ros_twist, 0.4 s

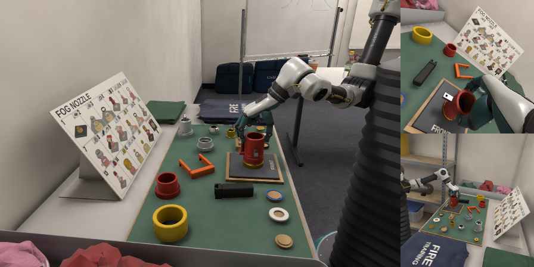R 489 -306 125, 0 1 -100, 69 -72 0, 55, tips 16 11 124, 24 80 126, 7 81 126, -10 41 57, -22 41 51. Base. Camera 1085 192 490, -55 -72 -42, -79 62 -2

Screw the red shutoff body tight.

twist: {linear: {x: -0.002, y: -0.002, z: -0.001}, angular: {x: 0.00, y: 0.01, z: -1.75}}
gripper: {position: 0.039}
thumb: {thumb_x: 0.003, thumb_y: 0.027, thumb_z: -0.009}
index: {index_x: 0.000, index_y: -0.015, index_z: -0.004}
middle: {middle_x: -0.001, middle_y: -0.015, middle_z: -0.005}
ring: {ring_x: 0.000, ring_y: 0.000, ring_z: 0.000}
little: {little_x: 0.000, little_y: 0.000, little_z: 0.000}
cmd_vel: {linear: {x: 0.000, y: 0.000}, angular: {z: 0.000}}
